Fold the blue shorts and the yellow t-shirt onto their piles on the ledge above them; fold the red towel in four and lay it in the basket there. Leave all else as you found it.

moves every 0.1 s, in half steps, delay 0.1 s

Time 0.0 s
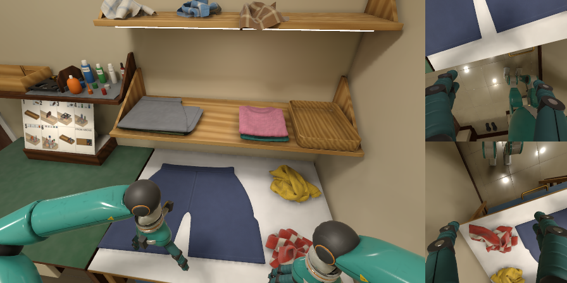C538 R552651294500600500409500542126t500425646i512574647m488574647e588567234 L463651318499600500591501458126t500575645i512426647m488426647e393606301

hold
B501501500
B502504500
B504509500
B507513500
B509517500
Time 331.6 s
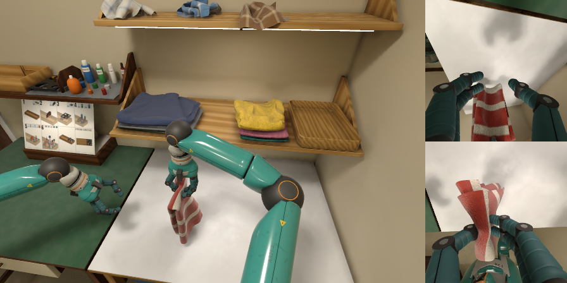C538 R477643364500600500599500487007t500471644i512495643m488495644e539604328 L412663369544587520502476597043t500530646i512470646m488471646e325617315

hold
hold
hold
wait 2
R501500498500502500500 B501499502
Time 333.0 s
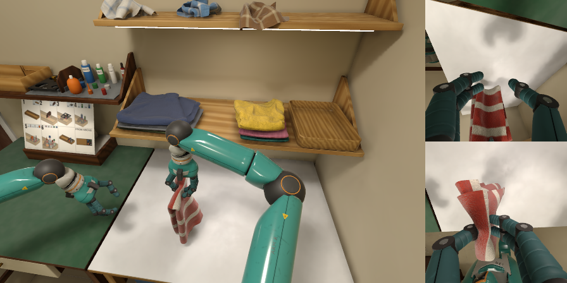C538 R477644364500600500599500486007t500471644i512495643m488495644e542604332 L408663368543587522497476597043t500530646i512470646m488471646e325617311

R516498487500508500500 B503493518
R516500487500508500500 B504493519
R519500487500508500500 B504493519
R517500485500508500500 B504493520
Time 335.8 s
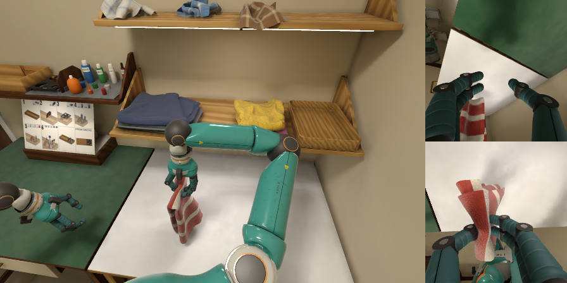C538 R477643364501600500599499487007t500471644i512495643m488495644e550601367 L384663355531587537460476588043t500530646i512470646m488471646e329617269

hold
hold
hold
hold
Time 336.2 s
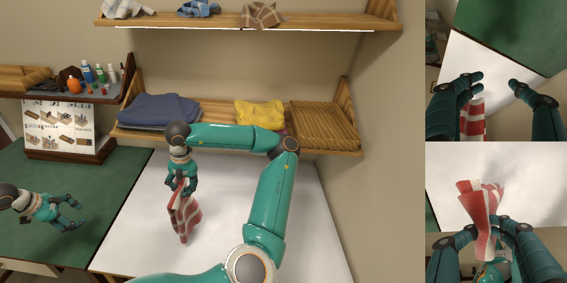C538 R477643364501600500599499486007t500471644i512495643m488495644e550601367 L383663355531587537460476588043t500530646i512470646m488471646e329617269

hold
hold
hold
hold
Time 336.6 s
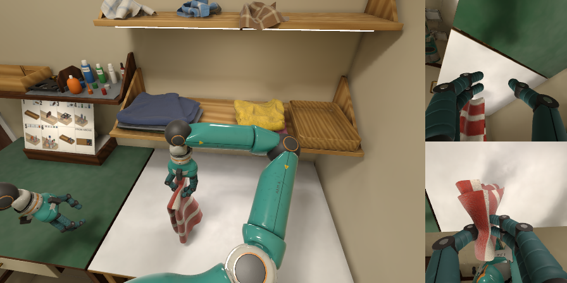C538 R477643364501600500599499486007t500471644i512495643m488495644e550601367 L384663355531587537460476588043t500530646i512470646m488471646e329617269

hold
hold
hold
hold
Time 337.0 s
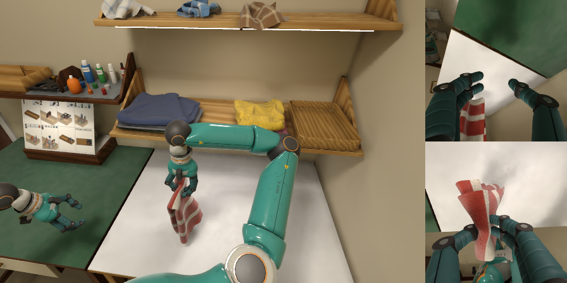C538 R477643364501600500599499487007t500471644i512495643m488495644e550601367 L384663355531587537460476588043t500530646i512470646m488471646e329617269

hold
hold
hold
hold
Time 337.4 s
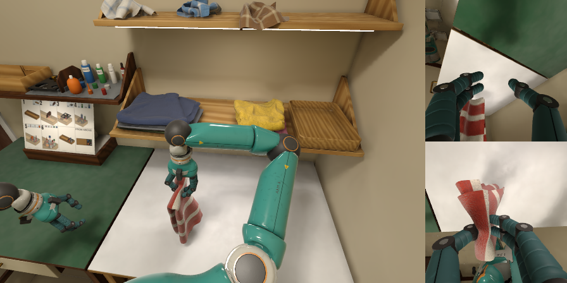C538 R477643364501600500599499487007t500471644i512495643m488495644e550601367 L384663355531587537460476588043t500530646i512470646m488471646e329617269

hold
hold
R505494504502504507500
R508488506504508511500
R511486506506508515500
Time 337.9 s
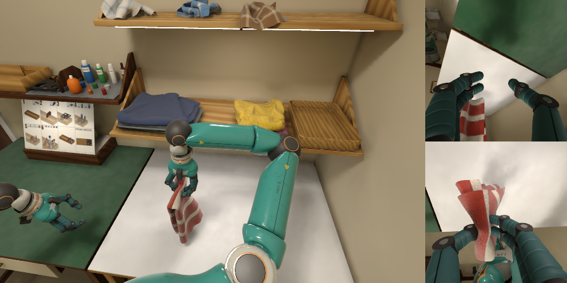C538 R477643365499600500599501485007t500471644i512495643m488495644e551602366 L383663355531587537460476588043t500530646i512470646m488471646e329617269

R512486507506510515500
R514482509507510516500
R516480508507510516500
R519480508506512518500
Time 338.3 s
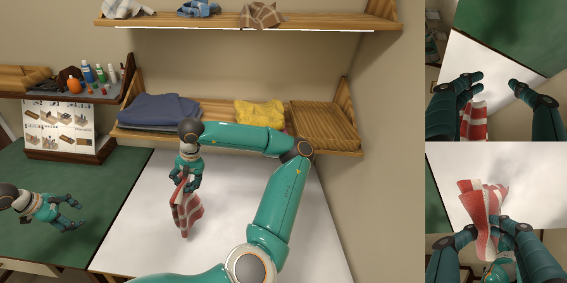C538 R480640366488599505597513479006t500471644i512494643m488495643e559602362 L384663355531587537460476588043t500530646i512470646m488471646e329617269

R521478509506514521500
R524476509508514522500i500486492
R526472509509514520500
R528470507508514522500
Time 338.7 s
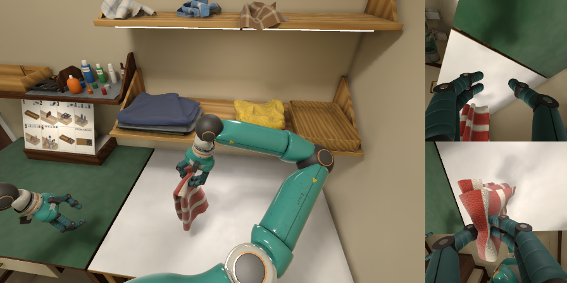C538 R484635369474596512591529471006t500471644i512493642m488494643e570603355 L384663355531587537460476588043t500530646i512470646m488471646e329617269

R529468508508514522500
R532466508509514523500
R533464507508516525500
R536462506510516526500
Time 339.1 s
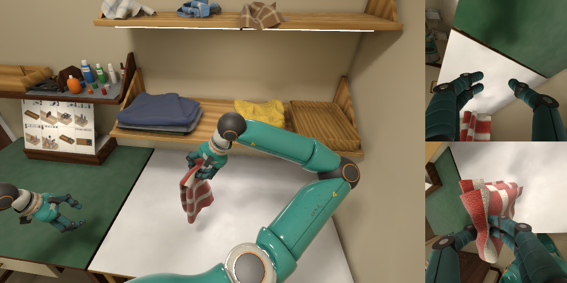C538 R490628371460589522582545464006t500470645i512492642m488494643e581604344 L383663355531587537460476588043t500530646i512470646m488471646e329617269

R539462506511516524500
R541460507511518524500
R542456506512520523500
R544450503515520520500
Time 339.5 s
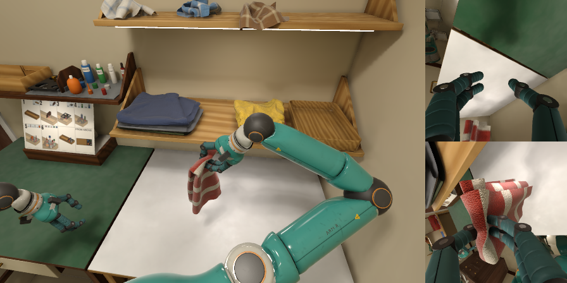C538 R498619372448578534566563459006t500470645i512492642m488493643e591606328 L384663355531587537460476588043t500530646i512470646m488471646e329617269

R550446502519522518500e524520439
R556442502520524516500
R560438500519524518500
R564436498519524518500t500527490
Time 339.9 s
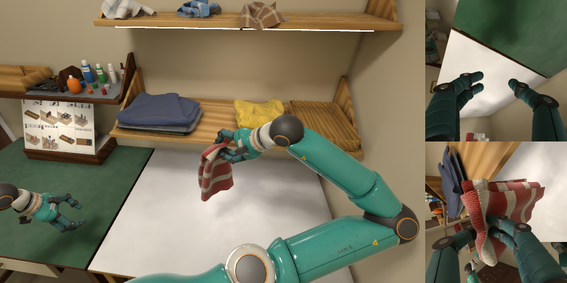C538 R509607373444565552550576459006t500470645i512491642m488493642e596610314 L384663355531587538460476588043t500530646i512470646m488471646e329617269

R567432498520524516500
R568432499520524516500
R570436500519522518500
R570438500519522518500m500487493e504522470
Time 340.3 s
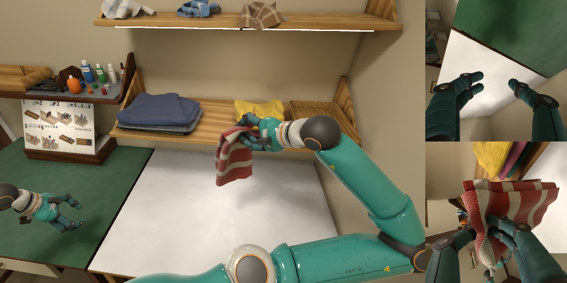C538 R523592374448548570532587464005t500470645i512491642m488493642e599615302 L384663355531587537460476588043t500530646i512470646m488471646e329617269

R570440500517524517500
R570444503515524513500
R569446504514524509500
R570448506511524506500e500502513
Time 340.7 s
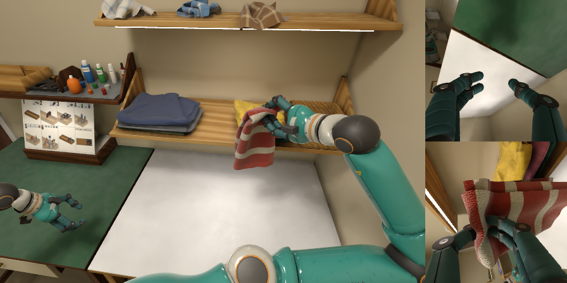C538 R539579374456533584516594471005t500470645i512491642m488492642e600618296 L384663355531587537460476588043t500530646i512470646m488471646e329617269

R570448506509524505500e500500526
R572448507509522502500e499492514
R572452507509522502500e498486506
R571456509507522504500
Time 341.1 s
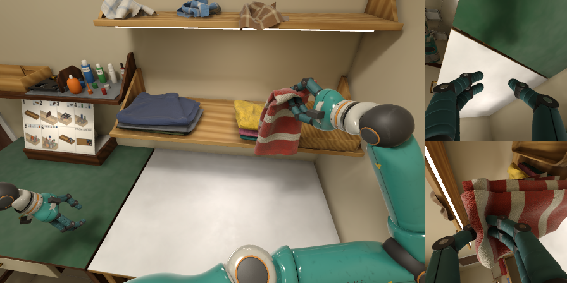C538 R555567376470526592508597476005t500470645i512491642m488492642e599617299 L384663355531588537460476588043t500530646i512470646m488471646e329617269

R568462512507522504500
R565470515507522501500
R561474517507520501500
R557480518506520502500
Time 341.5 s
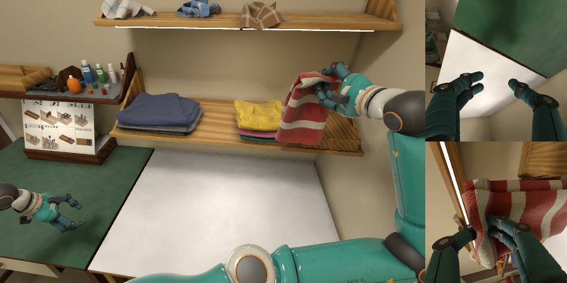C538 R571559379485520597504598480005t500470645i512491642m488492642e599615299 L384663355531587537460476588043t500530646i512470646m488471646e329617269

R553486520506518502500e499496504
R551490523504518501500e499498507
R548492529504518501500
R545494534504518501500
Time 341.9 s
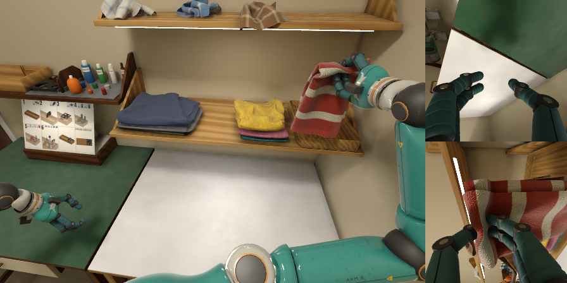C538 R583555383498517599500599483005t500470645i512492642m488492642e599613300 L384663355531588537460476588043t500530646i512470646m488471646e329617269

R542494534504516498500
R540496533503514500500
R534498531503512500500
R520500519503508500500
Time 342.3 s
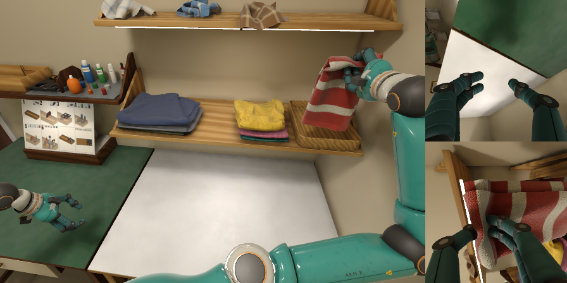C538 R593554391510515598499599485005t500470645i512492642m488492642e598612302 L384663355531587537460476588043t500530646i512470646m488471646e329617269

hold
hold
hold
hold
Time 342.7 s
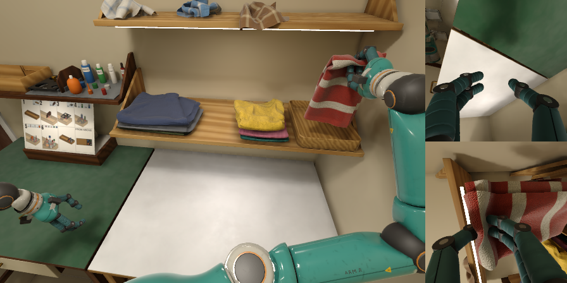C538 R596554393513514598498599486005t500470645i512492642m488492642e598611302 L384663355531587537460476588043t500530646i512470646m488471646e329617269

hold
R498498499
hold
R500498500
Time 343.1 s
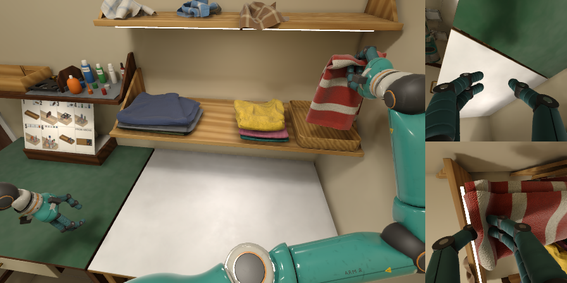C538 R596554393513514598498599486005t500470645i512492642m488492642e598611302 L384663355531588537460476588043t500530646i512470646m488471646e329617269

hold
hold
hold
hold
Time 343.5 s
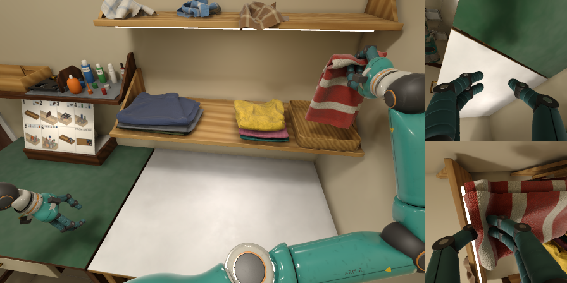C538 R596553393513514598498599486005t500470645i512492642m488492642e598611302 L384663355531588537460476588043t500530646i512470646m488471646e329617269

hold
hold
hold
hold
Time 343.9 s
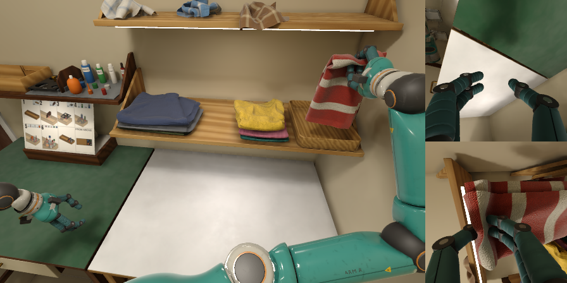C538 R596553393513514598498599486005t500470645i512492642m488492642e598611302 L384663355531588537460476588043t500530646i512470646m488471646e329617269

hold
hold
hold
hold
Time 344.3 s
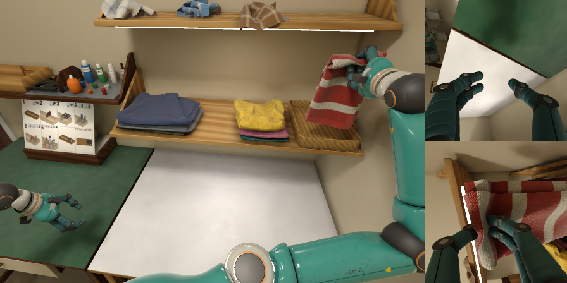C538 R596553393513514598498599486005t500470645i512492642m488492642e598611302 L384663355531588537460476588043t500530646i512470646m488471646e329617269

hold
hold
hold
hold
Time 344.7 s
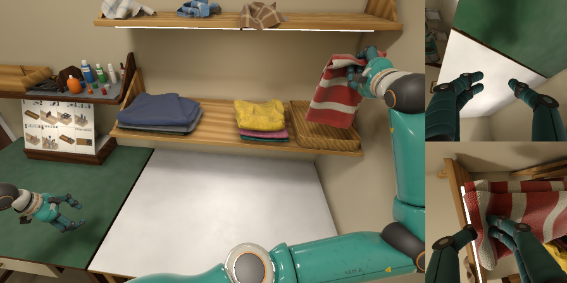C538 R596553393513514598498599486005t500470645i512492642m488492642e598611302 L384663355531588537460476588043t500530646i512470646m488471646e329617269

hold
hold
hold
hold
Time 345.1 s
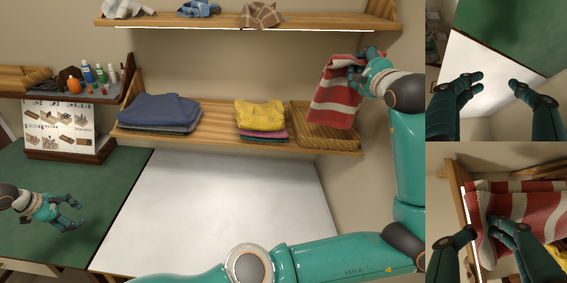C538 R596553393513514598498599486005t500470645i512492642m488492642e598611302 L384663355531588537460476588043t500530646i512470646m488471646e329617269

hold
hold
hold
hold
